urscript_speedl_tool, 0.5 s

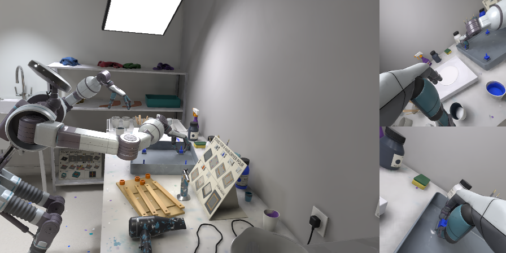R -6 726 1945, 20 98 0, 97 -20 16, 22, tips 21 37 153, 30 79 155, 6 79 154. L -498 514 2199, 0 100 1, -99 0 -12, 119, tips 21 14 152, 30 -130 154, 6 -130 154. Base. Camera 1560, 2 27 96, 100 -8 0

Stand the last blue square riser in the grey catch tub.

speedl(in_tool([0.000, 0.000, 0.000, 0.00, 0.00, 0.00]), a=5) # right
rq_move(188) # right
set_thumb([0.000, -0.013, 0.000]) # right
set_index([0.000, 0.012, 0.001]) # right
set_middle([-0.001, 0.013, 0.001]) # right
speedl(in_tool([0.000, 0.000, 0.000, 0.00, 0.00, 0.00]), a=5) # left
rq_move(0) # left
set_thumb([0.000, 0.000, 0.000]) # left
set_index([0.000, 0.000, 0.000]) # left
set_middle([0.000, 0.000, 0.000]) # left
set_base([0.000, 0.000, 0.000])
